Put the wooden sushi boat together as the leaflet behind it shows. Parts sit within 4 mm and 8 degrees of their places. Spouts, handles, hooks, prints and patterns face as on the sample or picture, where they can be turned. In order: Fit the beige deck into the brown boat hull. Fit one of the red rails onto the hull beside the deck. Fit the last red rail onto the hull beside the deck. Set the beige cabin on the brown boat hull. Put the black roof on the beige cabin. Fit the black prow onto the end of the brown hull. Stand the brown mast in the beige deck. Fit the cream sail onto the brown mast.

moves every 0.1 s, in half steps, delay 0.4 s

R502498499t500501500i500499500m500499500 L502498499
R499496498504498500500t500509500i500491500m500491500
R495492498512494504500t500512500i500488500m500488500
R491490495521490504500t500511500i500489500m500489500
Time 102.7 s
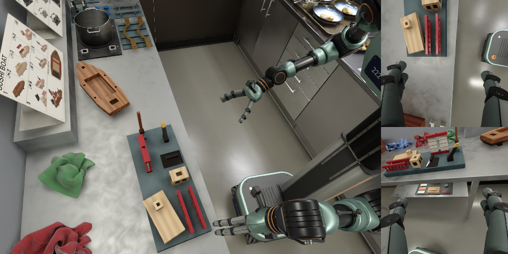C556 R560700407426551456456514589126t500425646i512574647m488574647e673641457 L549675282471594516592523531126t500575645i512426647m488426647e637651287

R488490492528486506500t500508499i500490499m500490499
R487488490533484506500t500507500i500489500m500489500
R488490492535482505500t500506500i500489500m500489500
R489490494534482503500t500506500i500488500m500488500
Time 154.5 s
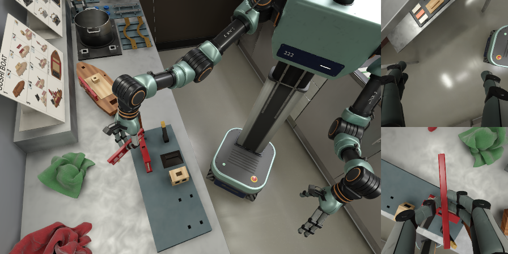C556 R456678343484597483422498563005t500488645i512510647m488510647e515645411 L615703298470594487532523592126t500575645i512426647m488426647e666680371

R452496572499540503500
R454498573499540503500
R457500574498538501500
R458502578500540500500
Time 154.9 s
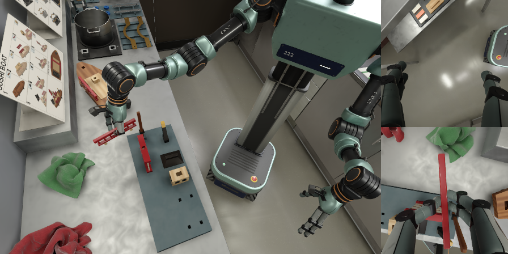C556 R443677358478597489446497584005t500488645i512510647m488510647e509644418 L615703298470594487532523592126t500575645i512426647m488426647e666680371

R459506579501540502500
R461506579501540502500
R464508582499540503500
R465510583499540503500
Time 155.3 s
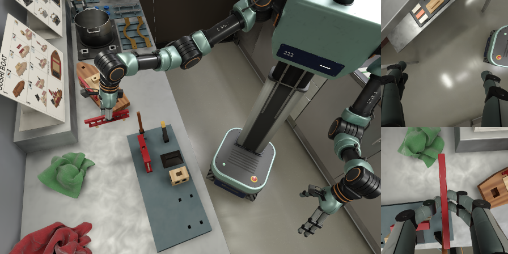C556 R433677373475597495472498596005t500488645i512510647m488510647e505644426 L615703298470594487532523592126t500575645i512426647m488426647e666680371

R465514590499540503500
R468516591501540502500
R471520594502540504500
R473522598502540504500
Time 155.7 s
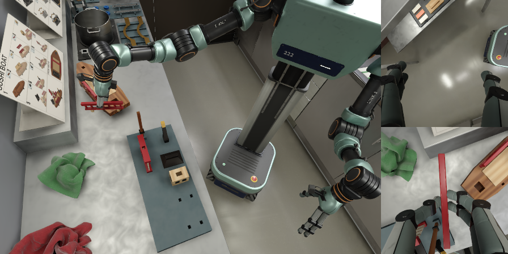C556 R425679390474597502501498600005t500488645i512510647m488510647e501643435 L615703298470594487532523592126t500575645i512426647m488426647e666680371

R474526601502540504500
R478526604502538504500t500527485i500477488
R480532610502538504500
R484534608502536504500
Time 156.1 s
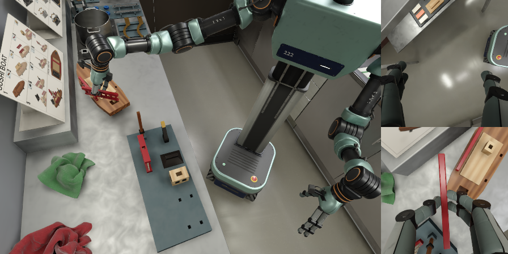C556 R418683406474596509525498597005t500488645i512510647m488510647e498642445 L615703298470594487532523592126t500575645i512426647m488426647e666680371

R488538609502534504500
R493540604502530506500
R497538592502524506500
R499534576502518504500
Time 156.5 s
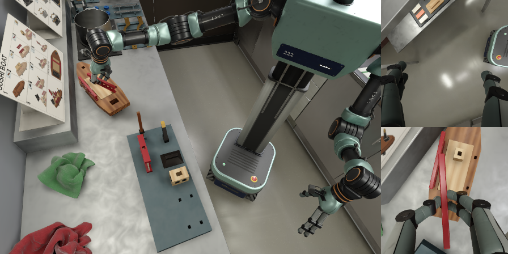C556 R412690430476595518554498584005t500488645i512510647m488510647e497640456 L615703298470594487532523592126t500575645i512426647m488426647e666680371

R503526550499512503500
R504518531499508503500
R505508513
R504500505
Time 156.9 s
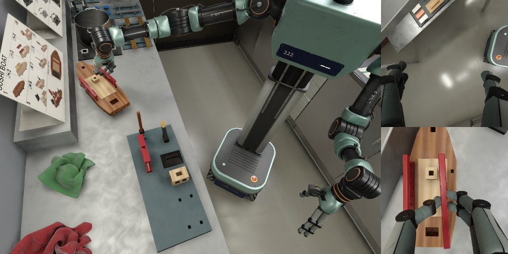C556 R410699450477594524569499572005t500488645i512510647m488510647e497639467 L615703298470594487532523592126t500575645i512426647m488426647e666680371

hold
hold
hold
hold
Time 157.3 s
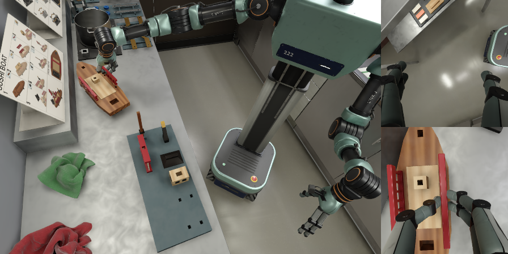C556 R410703456477594524573500568005t500488645i512510647m488510647e498639471 L615703298470594487532523592126t500575645i512426647m488426647e666680371

hold
R506496500
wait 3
R505500502504502498500
R505506502507502497500
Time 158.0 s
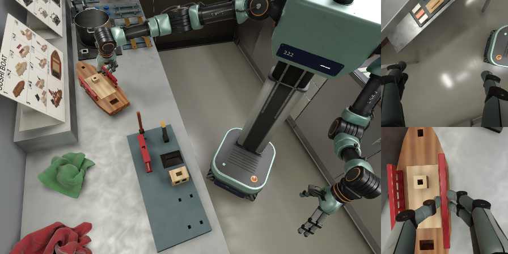C556 R410703456477594524573500569005t500488645i512510647m488510647e498639471 L615703298470594487532523592126t500575645i512426647m488426647e666680371

R506510500507502497500
R506510500
R504508500
R503508503
R503508501
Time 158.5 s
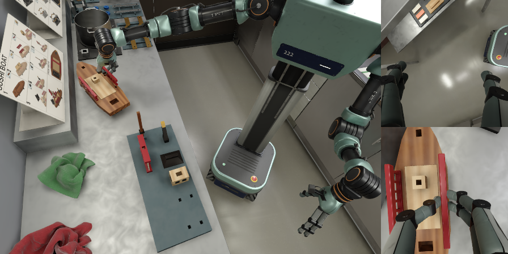C556 R411703456478594526573498568005t500488645i512510647m488510647e498640469 L615703298470594487532523592126t500575645i512426647m488426647e666680371

R504508500
R504510500
R504512500
R504518500
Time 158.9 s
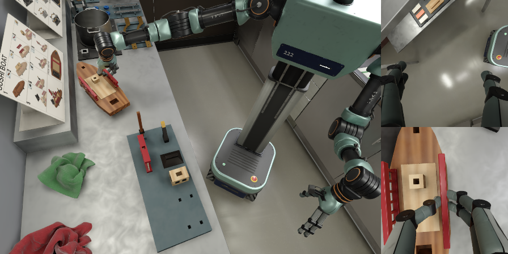C556 R411706456479594529574496568005t500488645i512510647m488510647e498641466 L615703298470594487532523592126t500575645i512426647m488426647e666680371

R504524500
R503526501
R503528501
hold
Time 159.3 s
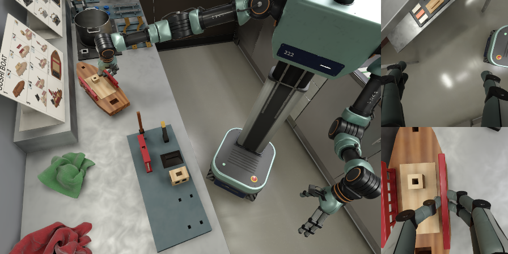C556 R411707456479593529574496567005t500488645i512510646m488510647e498642465 L615703298470594487532523592126t500575645i512426647m488426647e666680371

hold
R505510502t500527485m500481490
R505492502i500477488m500491497
hold
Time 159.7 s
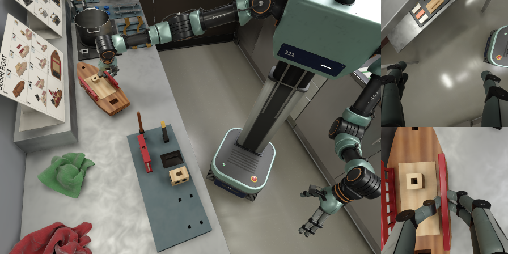C556 R411709456478593529574496567004t500488645i512510646m488510646e498642463 L616703298469594487532523592126t500575645i512426647m488426647e666680371

R508490503
R508490503
hold
hold
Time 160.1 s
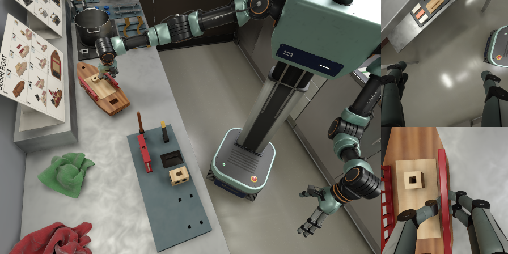C556 R410712455479594528574496568000t500492643i512508646m488501642e498643463 L615703298470594487532523592126t500575645i512426647m488426647e665680371

Ri500478488
hold
hold
R504496505497496503500
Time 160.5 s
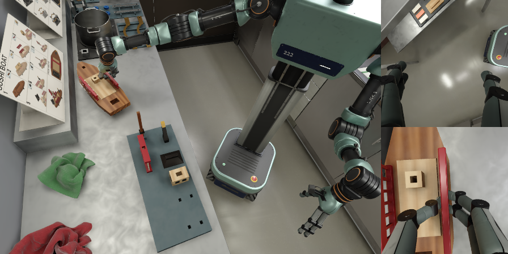C556 R411711455479594528574496568000t500493643i512508646m488501642e498643463 L615703298470594487532523592126t500575645i512426647m488426647e666680371

R504496505493494505500
R505496507492494506500
R506496504492496506500
R506496504492494507500
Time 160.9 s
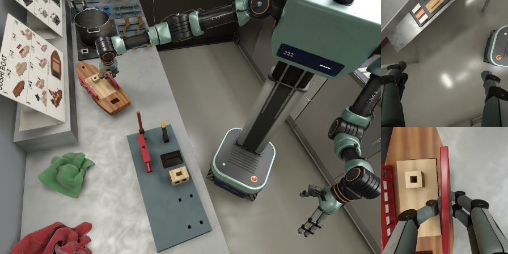C556 R411711455479594528574496567000t500494643i512507645m488501642e498643463 L615703298470594487532523592126t500575645i512426647m488426647e666680371

R505498502493494505500
R505498502
R505498502498500501500t500521487i500481489m500493499
Rm500487494
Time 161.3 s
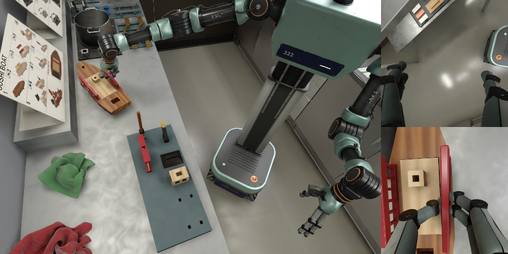C556 R411711455475594523572502570000t500495643i512505645m488500642e499642471 L615703298470594487532523592126t500575645i512426647m488426647e666680371

Rm500487493
Rt500513493i500488494m500492496
Rt500502499i500498500m500499500
Rt500499500i500502500m500502500
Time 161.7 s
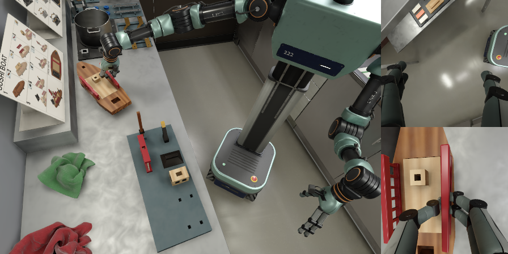C556 R411711455472594518570507571000t500496642i512503644m488500642e500640476 L615703298470594487532523592126t500575645i512426647m488426647e666680371

Rt500498500i500503500m500504501
Rt500497500i500504500m500505501
Rt500494500i500509501m500510502
Rt500493501i500513502m500516504
Rt500493502i500515503m500519505
Rt500494502i500513503m500520506
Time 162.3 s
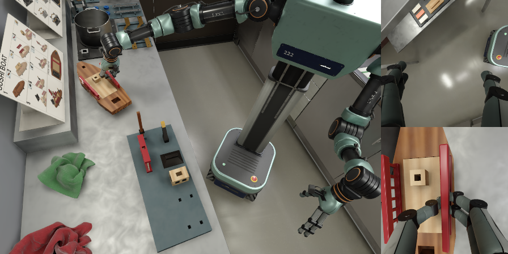C556 R411711456472594518570507571000t500493643i512503644m488500642e500640476 L615703298470594487532523592126t500575645i512426647m488426647e666680371

Ri500510502m500520506
Rm500520506
Ri500498500m500519505
Ri500495499m500518505
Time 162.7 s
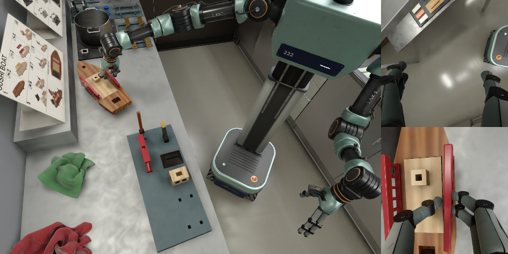C556 R411711455472594518570507571007t500486644i512514645m488507642e500640476 L615703298470594487532523592126t500575645i512426647m488426647e666680371

Ri500494499m500518505
Ri500494499
Ri500493499m500517505
Ri500492498m500517505
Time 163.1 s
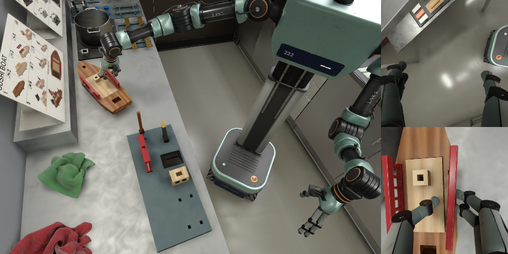C556 R411710455472594518570507571019t500483645i512523647m488515645e499640476 L615703298470594487532523592126t500575645i512426647m488426647e666680371

Ri500492498
Ri500491498m500517505
Ri500490497
Ri500490497m500518505
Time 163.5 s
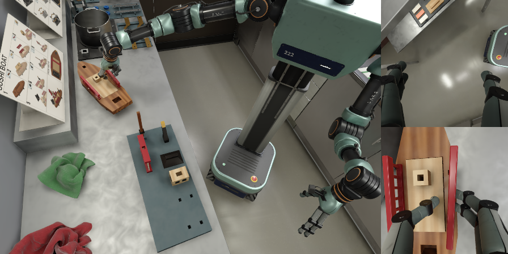C556 R411710455472594518570507571019t500483645i512522648m488516645e499640476 L615703298470594487532523592126t500575645i512426647m488426647e666680371

Ri500490496
Rt500498500m500519505
R505502502t500497500i500492496m500521505
R506496504501502497500m500522505
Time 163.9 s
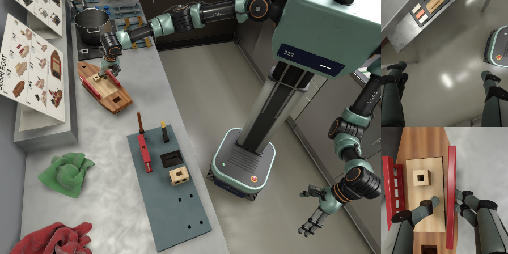C556 R411710455472594518570507571019t500483645i512520648m488516646e499640476 L615703298470594487532523592126t500575645i512426647m488426647e666680371

R507492508504504494500
R511492511505504491500m500522505
R510490513506506489500i500491496
R507486508505506487500i500497499m500493498
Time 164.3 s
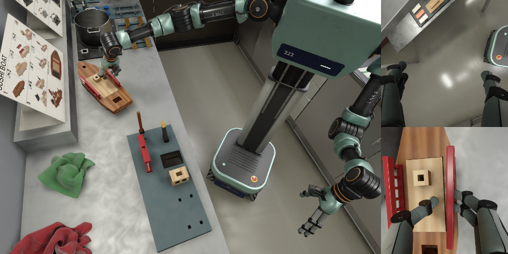C556 R411710455472594518570507571020t500481645i512519647m488516646e499640476 L615703298470594487532523592126t500575645i512426647m488426647e666680371

R506484504505508487500i500501501m500484496
R504486500505506487500i500506502m500483496
R504488498503504492500i500506502
Ri500505502
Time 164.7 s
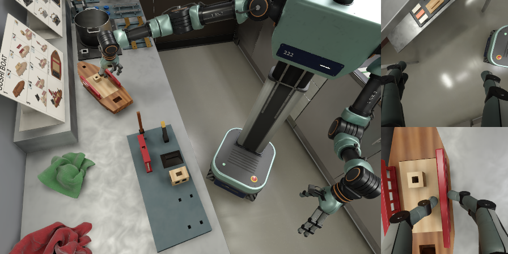C556 R412709457479595521573501569028t500480645i512513644m488536651e499640473 L615703298470594487532523592126t500575645i512426647m488426647e666680371

R504494505502500499500
hold
hold
hold
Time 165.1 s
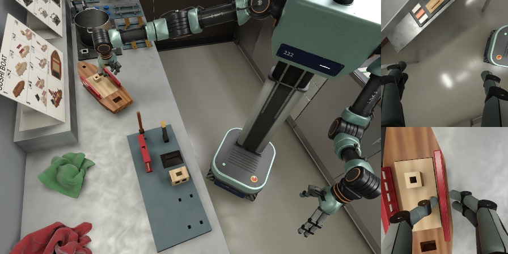C556 R413707457488596525575492566022t500480645i512517646m488520647e496639463 L615704298470594487532523592126t500575645i512426647m488426647e666680371

R504496498
R503496492505496502500
R503494490512490502500
R503496492510492503500
hold
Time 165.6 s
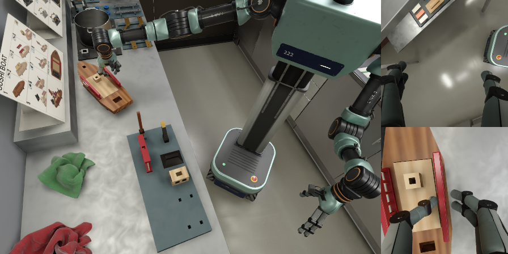C556 R413707458489596525575491566022t500480645i512519647m488519647e496639462 L615703298470594487532523592126t500575645i512426647m488426647e666680371

hold
hold
hold
hold
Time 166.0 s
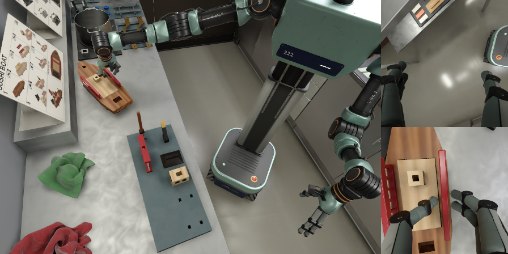C556 R413706456487595530572489568022t500480645i512519647m488519647e497640460 L615703298470594487532523592126t500575645i512426647m488426647e666680371

R504496500t500505500i500495500m500495500
hold
Ri500495500m500495500
Rt500505500i500495500m500495500
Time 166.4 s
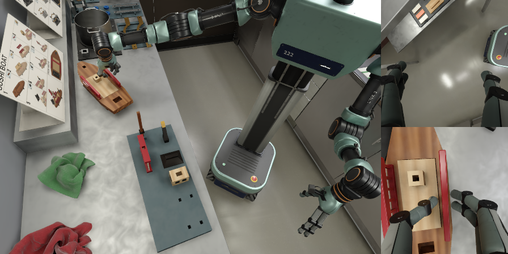C556 R413707456486594530572489568022t500480645i512519647m488519647e497640461 L615703298470594487532523592126t500575645i512426647m488426647e666680371

Rt500505500i500495500m500495500
Ri500499500m500494500
Rm500500499
Rt500510495i500491496m500491496
Rt500520489i500482492m500483492
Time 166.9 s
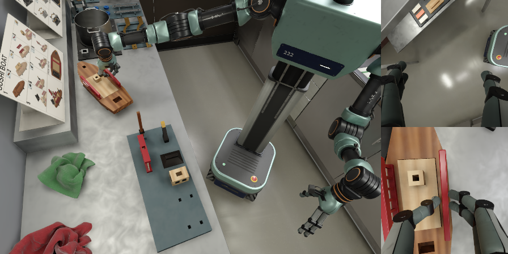C556 R413706456486594530572489568012t500485645i512514647m488514647e497640461 L615703298470594487532523592126t500575645i512426647m488426647e666680371

Rt500527483i500476488m500476488
Rt500526485
hold
hold
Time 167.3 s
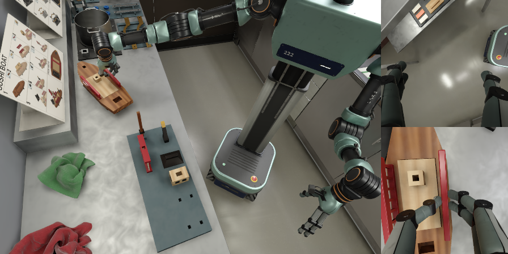C556 R413706456486594530572489568007t500488645i512512647m488513647e497640461 L615703298470594487532523592126t500575645i512426647m488426647e666680371

hold
hold
hold
R503496503496500500500
R504498505490500502500
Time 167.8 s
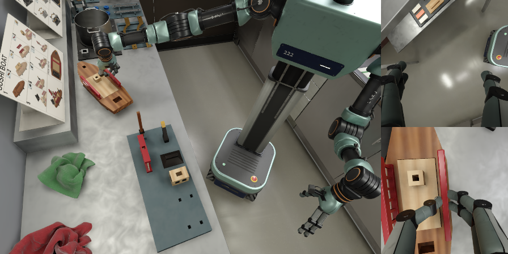C556 R413707456486594530572489568005t500490644i512511646m488512646e497640461 L615703298470594487532523592126t500575645i512426647m488426647e666680371

R505500507488500503500
R506500508487500501500
R505500507487500501500
R505500507489500500500
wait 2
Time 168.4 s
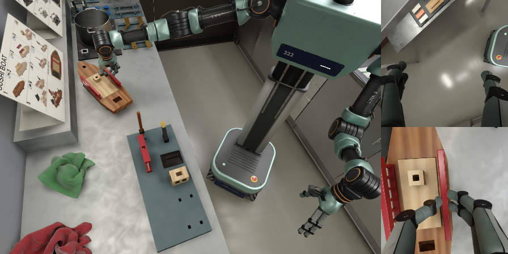C556 R413707456485596526572493569005t500489644i512511646m488512646e497640465 L615703298470594487532523592126t500575645i512426647m488426647e666680371

R504498500498500501500
hold
hold
R503498501496498500500
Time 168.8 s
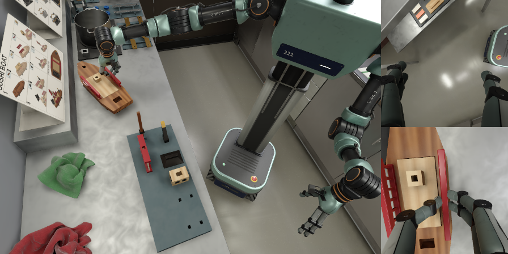C556 R413707457486597519572497569005t500489644i512511646m488512646e497639469 L615703298470594487532523592126t500575645i512426647m488426647e666680371

R501500502493498499500
R498502505490500496500
R500504504491500493500
R502504504493500494500
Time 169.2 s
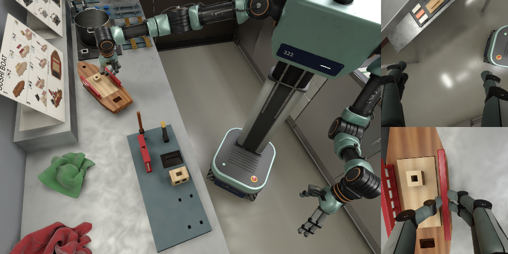C556 R413707457485597518572498569005t500489644i512511646m488512646e497639470 L615703298470594487532523592126t500575645i512426647m488426647e666680371

hold
hold
hold
R502506506494502507500
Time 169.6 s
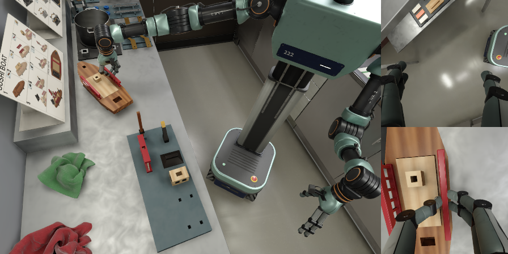C556 R413708458488598513572500569005t500489644i512511646m488512646e496637467 L615703298470594487532523592126t500575645i512426647m488426647e666680371

R504510505491502510500
R500510506498502505500
R496510502506502493500
R495510498509502490500
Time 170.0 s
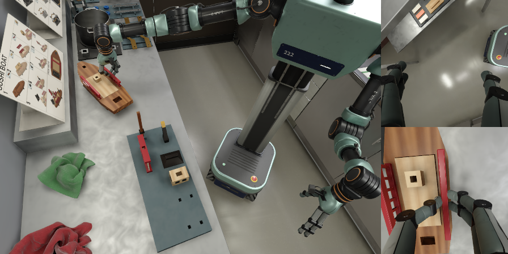C556 R412708458489599511572500570005t500490644i512511646m488512646e496637466 L615703298470594487532523592126t500575645i512426647m488426647e666680371

R496512495508500493500
R497510503501500502500
R507510506494500507500
R508510510489498511500
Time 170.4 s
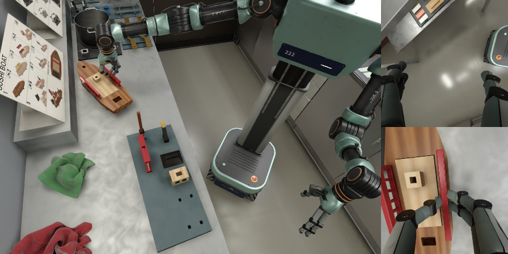C556 R412708458488599511573501569005t500489644i512511646m488512646e496637467 L616703298469594487532523592126t500575645i512426647m488426647e666680371

R510510509489498509500i500479491
hold
R503512501499502498500
R498512496506502493500
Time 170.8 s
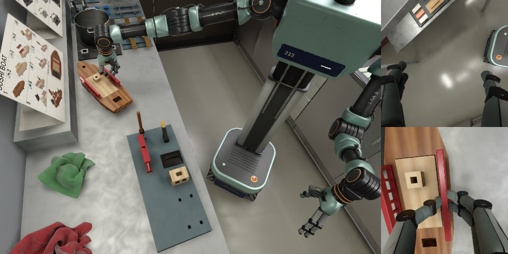C556 R412709458488599512573501569005t500489644i512511646m488512646e496637464 L615704297469594487532523592126t500575645i512426647m488426647e665680371

R493510499508502493500
R491512499510502492500
R499512498508500493500
R501510502502500499500
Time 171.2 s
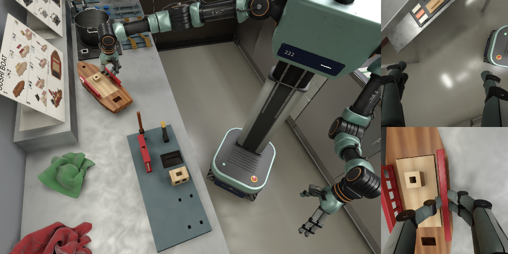C556 R412709459485599508572506569005t500489644i512511646m488512646e498637473 L616703298470594487532523592126t500575645i512426647m488426647e666680371

R504512505495500504500
R511512506492498507500
R511514506492498507500
R512514504490500506500
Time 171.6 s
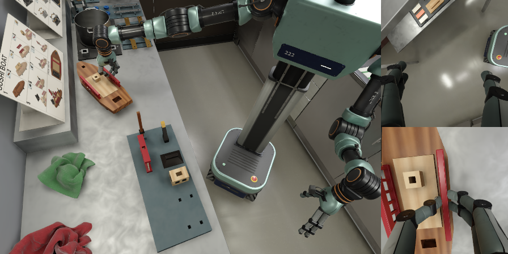C556 R411709458489599513573499569005t500489644i512511646m488512646e495635459 L615704298470594487532523592126t500575645i512426647m488426647e665680371

R507512501494502502500
R504512500502500495500
R500512496507500491500
R494510500508502493500
